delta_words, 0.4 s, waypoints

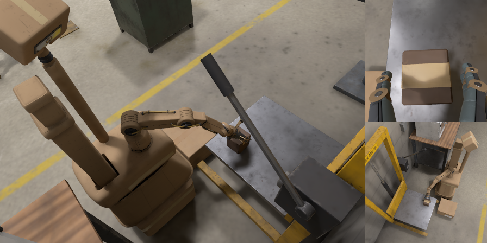R 166 1169 742, 42 82 39, 68 0 -73, 106, tips 0 -63 122, 10 63 123, -10 63 123. Camera 1619, -10 80 59, 99 12 0

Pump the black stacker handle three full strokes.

R left 1 up 95 tipaway 0t500500501i500500500m500500500
